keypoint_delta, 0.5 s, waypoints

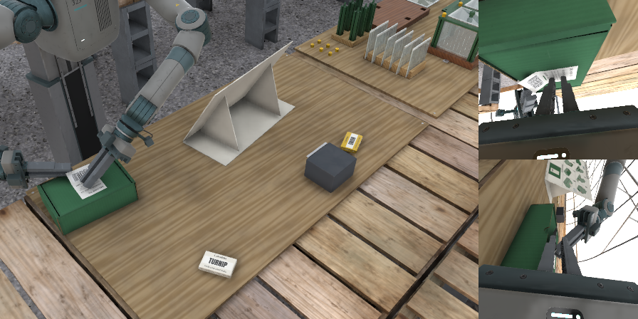R -487 987 1015, 99 10 14, 12 -98 -17, 13. L -421 992 972, -61 63 -48, 60 -3 -80, 13. Base. Camera 1083, 1 68 73, 100 -2 0

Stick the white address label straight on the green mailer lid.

R436481479498526504504477496 L498494502501502502502502502
